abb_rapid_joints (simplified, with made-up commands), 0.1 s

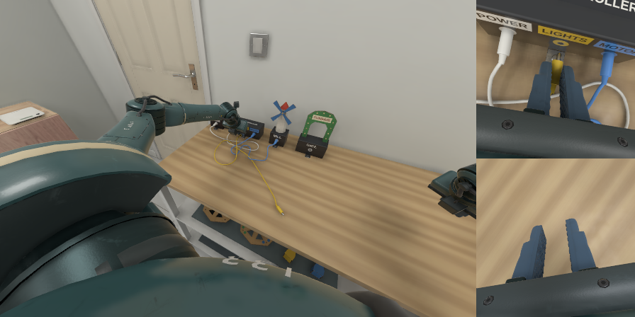R joints 72 33 -72 83 -143 88 78, 634 -239 116, 52 -32 -80, -53 -85 -1, 24. L joints 78 57 -96 64 -105 40 28, 637 491 41, 57 12 -81, 21 -98 0, 11. Torso joints 361. Base. Head 40 42. Camera 93 54 496, 57 48 -67, 64 -77 0
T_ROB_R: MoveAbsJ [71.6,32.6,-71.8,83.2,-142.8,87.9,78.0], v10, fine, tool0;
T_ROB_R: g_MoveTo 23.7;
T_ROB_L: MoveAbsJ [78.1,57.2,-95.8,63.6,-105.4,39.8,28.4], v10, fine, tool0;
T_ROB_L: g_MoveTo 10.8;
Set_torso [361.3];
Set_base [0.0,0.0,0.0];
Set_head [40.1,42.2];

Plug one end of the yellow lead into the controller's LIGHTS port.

T_ROB_L: MoveAbsJ [78.0,56.3,-95.5,61.9,-104.5,39.8,27.3], v80, fine, tool0;
T_ROB_L: g_MoveTo 0.0;
